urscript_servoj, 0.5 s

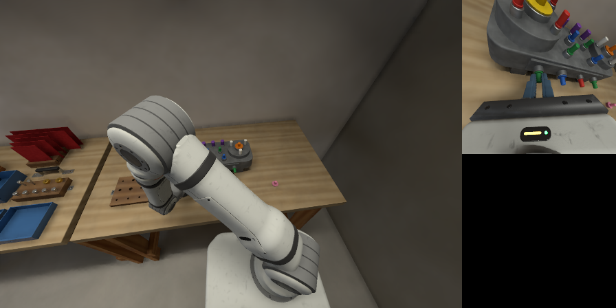R joints -62 40 126 -90 55 126, 428 305 76, 79 -26 -55, 7 -86 51, 11. Torso joints 557. Base. Head -3 49. Camera 1 146 725, 65 -3 -76, -5 -100 0
servoj([-1.0864, 0.6968, 2.2061, -1.5756, 0.9636, 2.1994])
rq_move(231)
set_torso([0.557])
set_base([0.000, 0.000, 0.0000])
set_head([-0.0513, 0.8624])

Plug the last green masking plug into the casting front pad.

servoj([-1.0919, 0.6953, 2.2113, -1.5705, 0.9638, 2.2020])
rq_move(116)
